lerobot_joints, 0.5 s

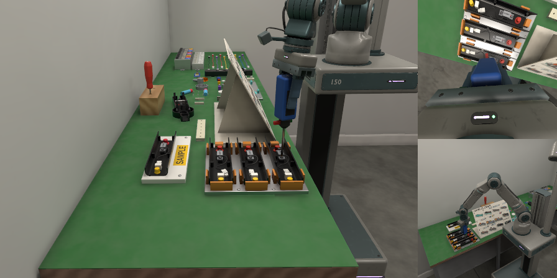R joints 26 33 -9 109 0 31 35, 473 -297 188, 5 -14 -99, -93 -36 0, 42. Torso joints 611. Base. Camera 1287 -482 446, -91 -1 -40, 0 100 -1
{"j1.pos": 26.3, "j2.pos": 32.9, "j3.pos": -9.2, "j4.pos": 109.4, "j5.pos": 0.2, "j6.pos": 31.3, "j7.pos": 35.1, "grip.pos": 38, "t1.pos": 611.0, "forward.pos": 0.0, "left.pos": 0.0, "turn_left.pos": 0.0}

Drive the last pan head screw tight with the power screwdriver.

{"j1.pos": 30.4, "j2.pos": 30.5, "j3.pos": -5.2, "j4.pos": 110.4, "j5.pos": -1.3, "j6.pos": 31.6, "j7.pos": 24.5, "grip.pos": 29, "t1.pos": 611.4, "forward.pos": 0.1, "left.pos": 0.0, "turn_left.pos": 0.0}
